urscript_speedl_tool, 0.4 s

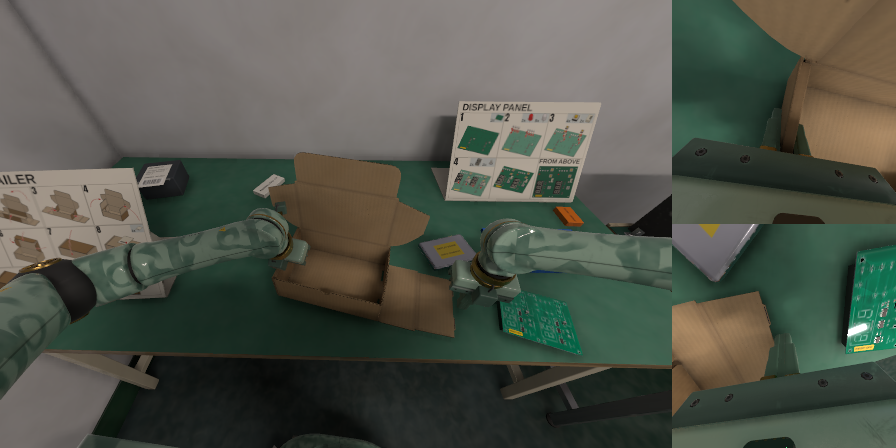R 286 525 250, 0 100 0, 97 0 -25, 0. L -110 527 376, 10 91 40, 97 0 -26, 9. Base. Camera 1349, 0 73 69, 100 0 0

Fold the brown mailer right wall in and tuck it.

speedl(in_tool([-0.001, 0.004, 0.036, 0.00, 0.01, 0.00]), a=5) # right
rq_move(255) # right
speedl(in_tool([0.000, 0.000, 0.000, 0.00, 0.00, 0.00]), a=5) # left
rq_move(238) # left
set_base([0.000, 0.000, 0.000])
